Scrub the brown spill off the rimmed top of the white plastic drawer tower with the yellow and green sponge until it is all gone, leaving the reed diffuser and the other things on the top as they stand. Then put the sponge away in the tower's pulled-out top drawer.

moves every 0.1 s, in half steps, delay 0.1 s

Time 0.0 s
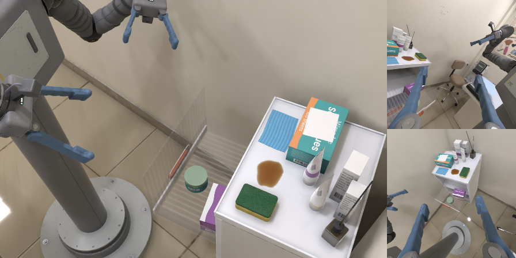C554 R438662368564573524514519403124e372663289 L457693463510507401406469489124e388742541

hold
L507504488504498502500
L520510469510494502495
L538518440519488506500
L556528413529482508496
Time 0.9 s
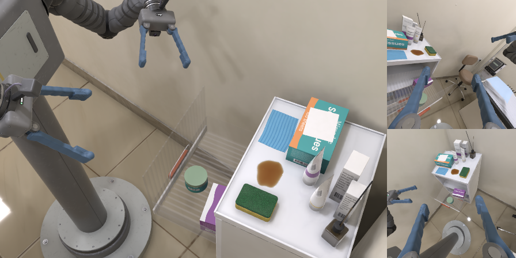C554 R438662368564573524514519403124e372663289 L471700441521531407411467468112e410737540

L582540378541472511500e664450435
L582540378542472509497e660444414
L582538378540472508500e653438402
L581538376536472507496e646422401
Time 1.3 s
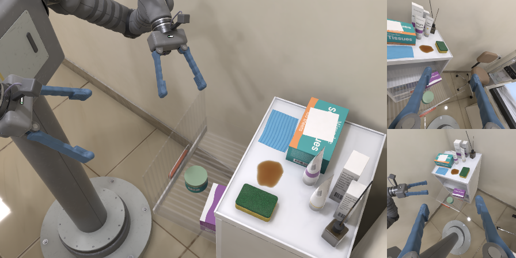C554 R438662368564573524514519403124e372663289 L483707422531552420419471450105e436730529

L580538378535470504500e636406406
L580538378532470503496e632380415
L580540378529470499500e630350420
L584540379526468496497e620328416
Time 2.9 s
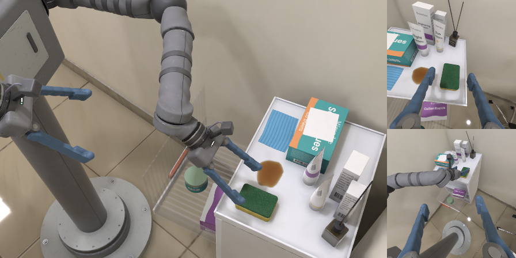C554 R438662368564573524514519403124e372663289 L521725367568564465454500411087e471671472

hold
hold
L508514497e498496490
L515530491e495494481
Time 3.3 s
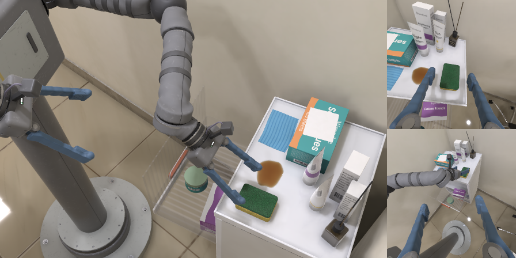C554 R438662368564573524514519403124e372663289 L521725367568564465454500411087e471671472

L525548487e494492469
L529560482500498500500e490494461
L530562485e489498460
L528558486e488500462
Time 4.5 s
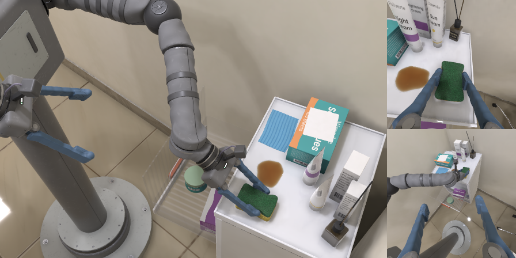C554 R438662368564573524514519403124e372663289 L529741362568564465455500411048e468670461

L500488504
L503474508
L508466517
L510466522500500500496
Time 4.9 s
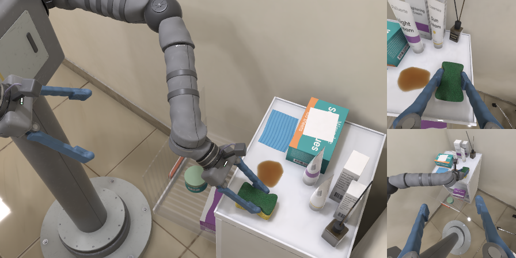C554 R438662368564573524514519403124e372663289 L529738364568564465455500411042e469668463

L509476519
L506486511500500500490
L502496505502500501490
L500498500502500501507
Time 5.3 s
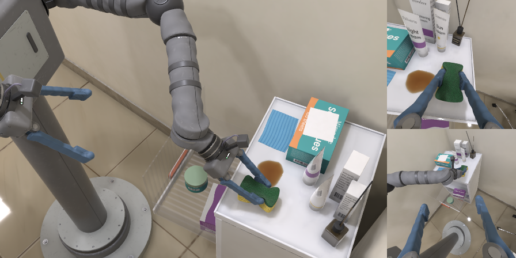C554 R438662368564573524514519403124e372663289 L530735366568564465455500411033e470665466

L500500500
L500500500500500500500
hold
L500500500500500500497
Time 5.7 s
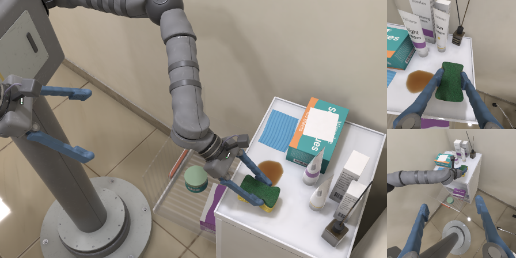C554 R438662368564573524514519403124e372663289 L530735366568565466455500411042e470665465

hold
hold
L508502512500496500500
L519504528500492500500
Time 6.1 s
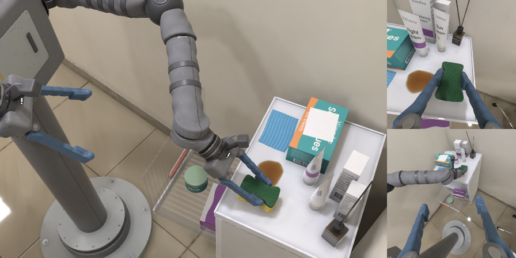C554 R438662368564573524514519403124e372663289 L530735366568565466455500411040e470665465

L532508546500486500500
L541512561500482500500
L541520561500480500500
L536528552500482500496
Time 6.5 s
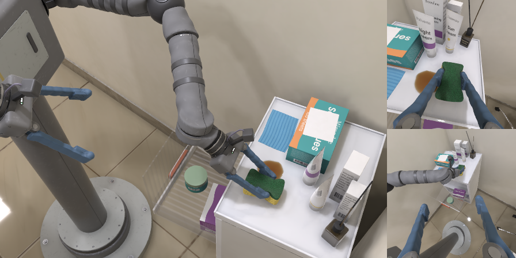C554 R438662368564573524514519403124e372663289 L536737374571565472463500407040e471666469

L523534534500488500509
L515532521
L513522530
L515514546e509498536
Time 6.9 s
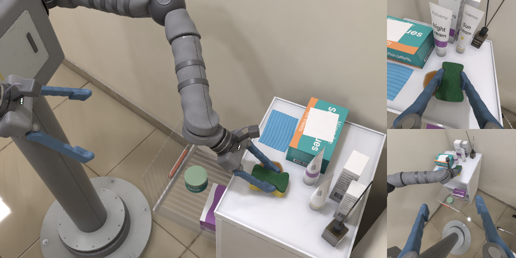C554 R437662368564573524514519403124e372663289 L539741379572564475467500405039e471669470

L522510561e512492553
L523506564e511492555
L511506541e507496535
L496506509e502498510
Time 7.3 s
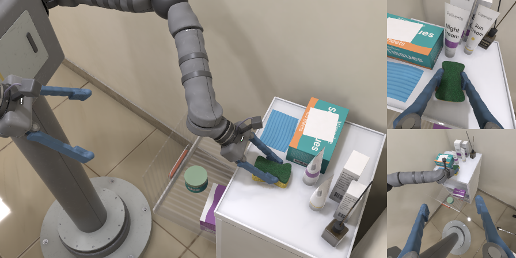C554 R437662368564573524514519403124e372663289 L542742387572564475468500405041e473668477

L479506478e497500481
L469504461e493500466
L463504454e492500462
L467504460
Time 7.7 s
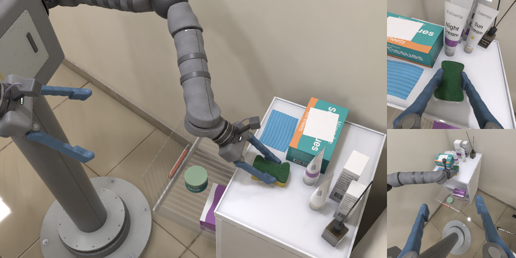C554 R438662368564573524514519403124e372663289 L539742384573564476468500405041e472668474

L478504484
L490504513
L500504541
L506504561
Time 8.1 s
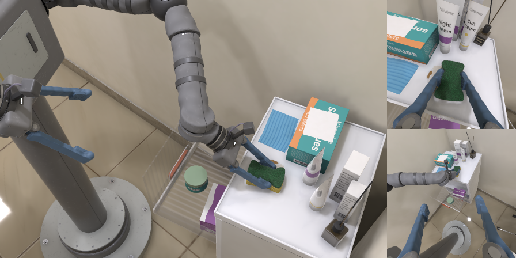C554 R437662368564573524514519403124e371663289 L536742383573564475468500405041e472667474

L509504567
L508502562
L501486548
L492468540
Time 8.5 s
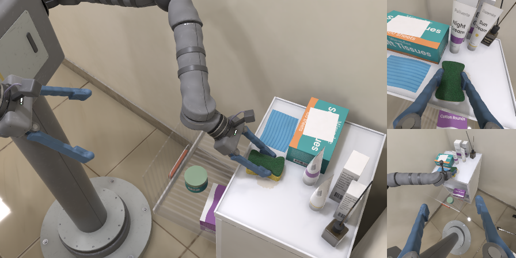C554 R437662368564573524514519403124e372663289 L537742393572564475468500405041e474666483

L471456548500498500500e503452549
L451452564500496500500
L432464584500494500500e499438574
L419478598e492414564
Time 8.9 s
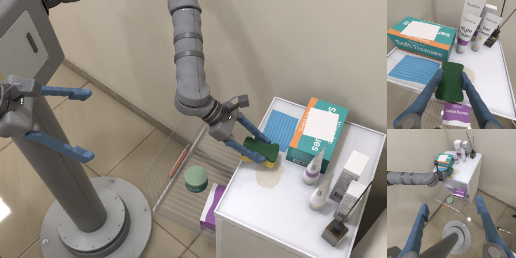C554 R438662368564573524514519403124e372663289 L531735402573564476469500405041e474659492

L410488605500494500500e483378536
L410494605e468342497
L422496597501494503500e458336460
L440498581503492503500e451350436
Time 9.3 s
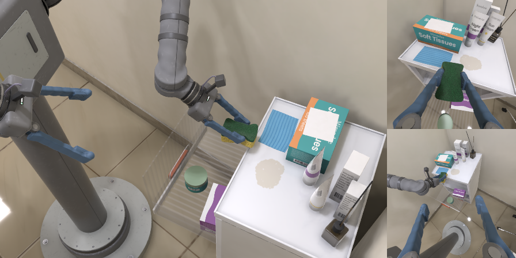C554 R438662368564573524514519403124e372663289 L517733416574563477470499405041e471638495

L465498557e460396442
Le473440460
L496500516
hold
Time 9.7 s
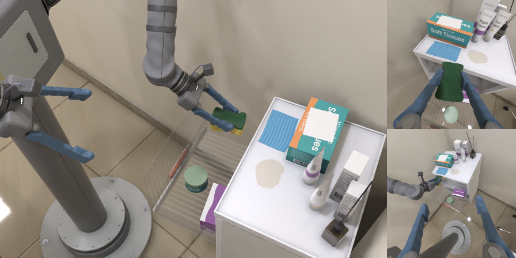C554 R438662368564573524514519403124e372663289 L513733424574564479473500404041e466626489

hold
hold
L497518501500494504500e509520504
L497540501500488511500e518544508
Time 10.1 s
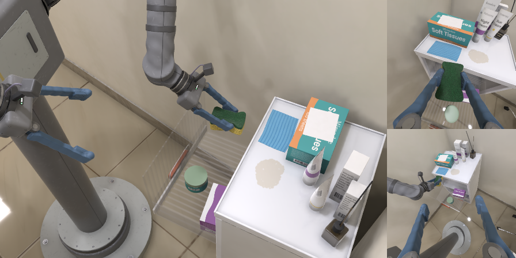C554 R437662368564573524514519403124e372663289 L513734424573565480474500403041e466626488

L497570503501478518500e529576508
L498594506502472525500e531590498
L497612507503466529500e529596482
L495624507502464531500e524596469
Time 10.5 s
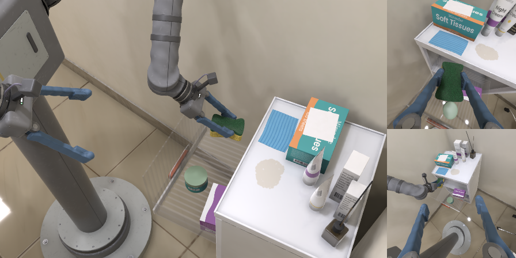C554 R438662368564573524514519403124e372663289 L513744424569572489485499401041e469634489

L498632506502462531500e518602462
L502640505501464529500e514610462
L511646505500466526500e509616465
L516648503499472523500e505632478
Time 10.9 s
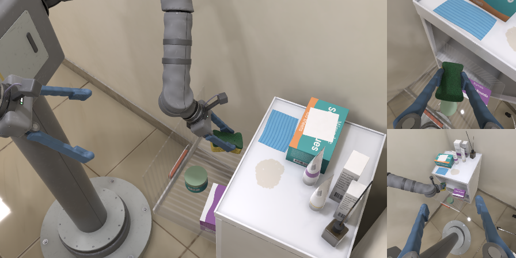C554 R438662368564573524514519403124e372663289 L513768425555583504507500400041e473655482

L523648503498476521500e499642487
L526646505497478516500
L530644506496480514500
L530638506497484512500
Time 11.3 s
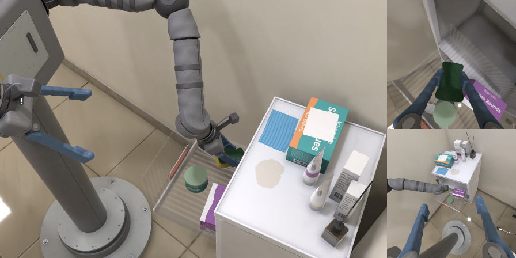C554 R438662368564573524514519403124e372663289 L517791426545589510521500402041e472676479

L524622506497488507500
L516602503
L508580501
L504560500498500499500
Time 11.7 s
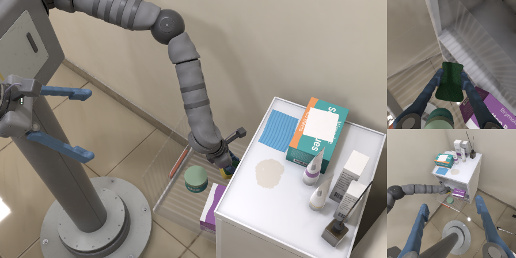C554 R438662368564573524514519403124e372663289 L520808426541590511526500403041e467693474

L502538501500500500500
hold
hold
hold
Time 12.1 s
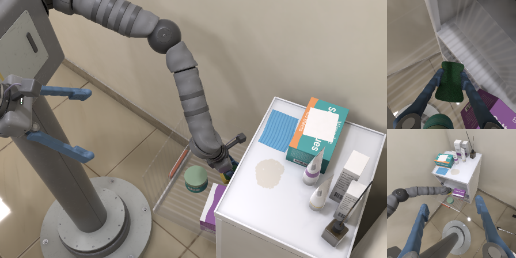C554 R437662368564573524514519403124e372663289 L520813426541591511526500403041e466697473

hold
hold
L502502501500500500534
L502500501
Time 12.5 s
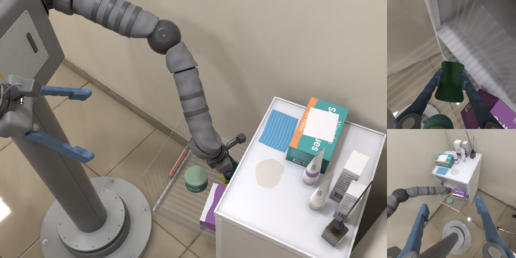C554 R437662368564573524514519403124e372663289 L520813426541590511526500403041e465697473

L502498501
L502494501
L501476503
L501452503
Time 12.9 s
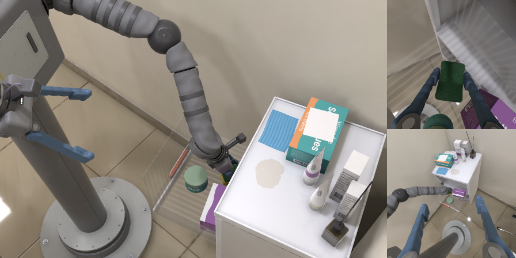C554 R438662368564573524514519403124e372663289 L520812426541591511526500403075e466696473

L500416500
L494388498e533402529
L486370498e534384532
L474362500
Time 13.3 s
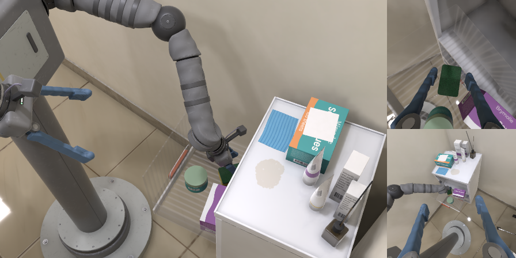C554 R438662368564573524514519403124e372663289 L520800426542590511526500403075e469688476

L465360500
L460360498
L462358497
L467356497
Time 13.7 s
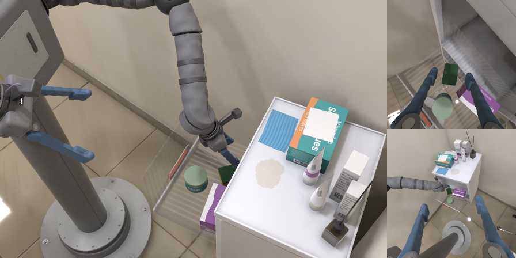C554 R438662368564573524514519403124e372663289 L514776426542590511526500403075e474665483

L477356499e496388524
L486360498
L494378499
L498402499
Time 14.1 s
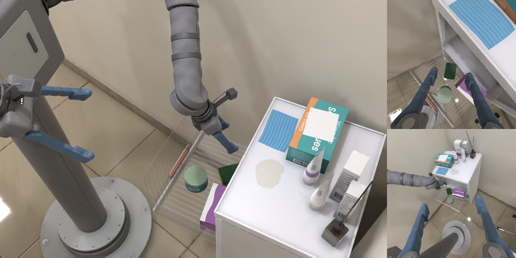C554 R438662368564573524514519403124e372663289 L511754425542590511526500403075e473649487

L498438499
hold
hold
hold
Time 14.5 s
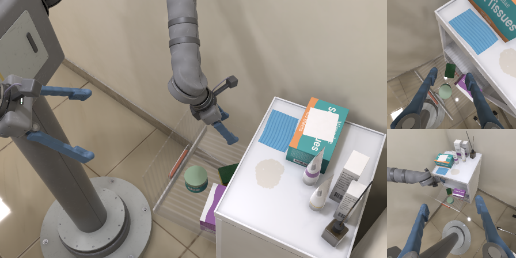C554 R438662368564573524514519403124e372663289 L511746425541591511526500403075e472644488

hold
hold
hold
hold
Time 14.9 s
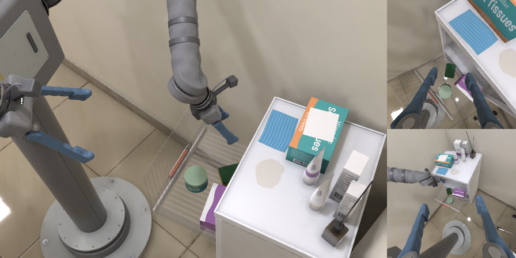C554 R438662368564573524514519403124e372663289 L511746425541591511526500403075e472644488

hold
hold
hold
hold
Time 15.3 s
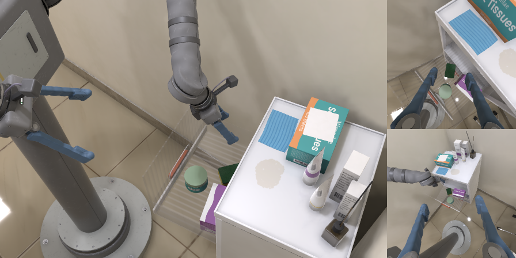C554 R438662368564573524514519403124e372663289 L511746425541590511526500403075e472644488

hold
hold
hold
hold
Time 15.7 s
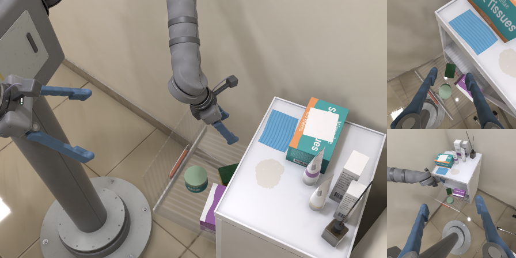C554 R438662368564573524514519403124e372663289 L511746425541590511526500403075e472644488

hold
hold
hold
hold
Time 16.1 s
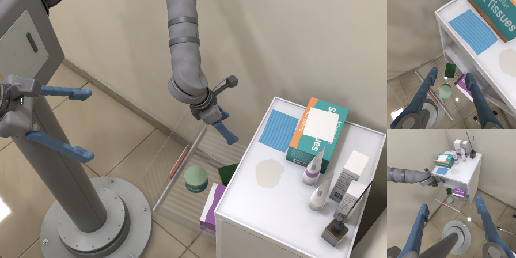C554 R438662368564573524514519403124e372663289 L511746425541590511526500403075e472644488

done
